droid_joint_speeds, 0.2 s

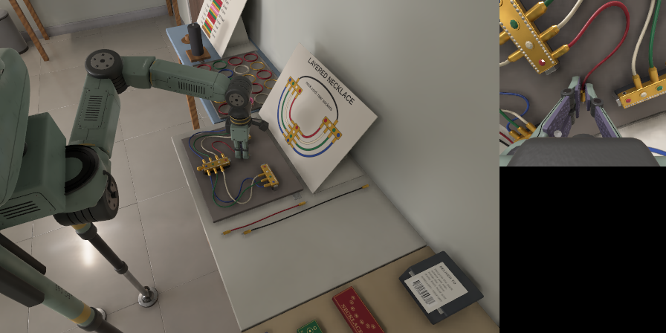R joints -78 106 94 111 76 81 -4, 654 178 829, 0 0 -100, 45 89 0, 7. Torso joints 609. Base. Camera 441 -496 1593, 21 61 -77, 94 -35 -2

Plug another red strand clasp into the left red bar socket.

[-0.05, 0.19, -0.12, 0.09, -0.04, 0.07, -0.23, 1.00, 0.001, 0.000, 0.000, 0.00]
